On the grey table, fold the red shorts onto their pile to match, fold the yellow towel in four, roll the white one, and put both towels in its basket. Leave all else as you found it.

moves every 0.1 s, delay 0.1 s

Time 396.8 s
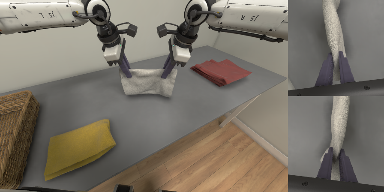C546 R522575353480594527503473596015e590513283 L482575354522594525497527404014e406512293 E506546

R500512482496500500500 L500513483496500500500
R499514479496500500500 L499515480495500501500
R499516479495500500500 L499516479494500501500
R500516479494500501500 L499516480494500500500
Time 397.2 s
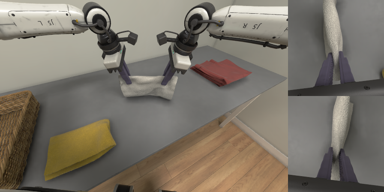C546 R522581345480596522503478598015e593515282 L481581347521596521497522402014e404513293 E506546

R500516479494500501500 L499516480494500500500
R499516480494500500500 L500516480494500500500
R499516480494500500500 L500516480494500501500
R500517480494500500500 L499517481494500501500
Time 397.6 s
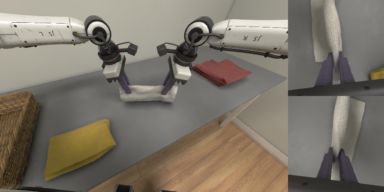C546 R522588336479597514503486599015e595518281 L481588338521597513497513401014e402516293 E506546

R500517480494500500500 L499517481494500500500
R499517481493500500500 L499517480493500500500
R499517481492500500500 L499518480493500500500e499505501
R500517481492500500500 L500518481492500500500
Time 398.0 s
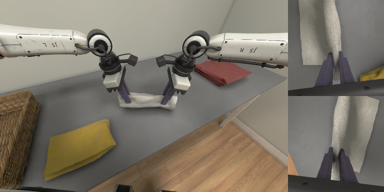C546 R521597326479598504503497600015e597522281 L481597328520598502497503400014e401519293 E506546

R500518481491500500500 L500517481491500500500
R500518481490500500500 L499518482489500501500
R500517483488500501500e495510505 L499517483488500501500
R500515485487500501500 L500516485487501500500
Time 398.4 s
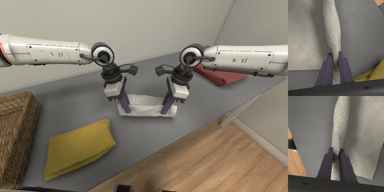C546 R521604319479598492503508600015e597526282 L481604321520598491498491400014e401523294 E506546

R499513488488500500500 L499513488488500500500
R499510490490500500500 L499509490490500501500
R500506493492500500500 L500506493492500501500
R501504495494500500500 L500505495494500500500
